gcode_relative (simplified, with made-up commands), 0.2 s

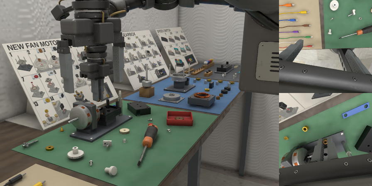R 610 -15 81, 1 0 -100, -20 -98 -1, 10. L 390 291 221, -1 -1 -100, -30 -95 1, 110. Base. Camera 57 739 345, 45 -85 -26, -89 -46 -1

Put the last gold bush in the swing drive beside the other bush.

T1 G91 G1 X-28.4 Y13.1 Z20.4 A-0.3 B0.0 C4.4 S0.2
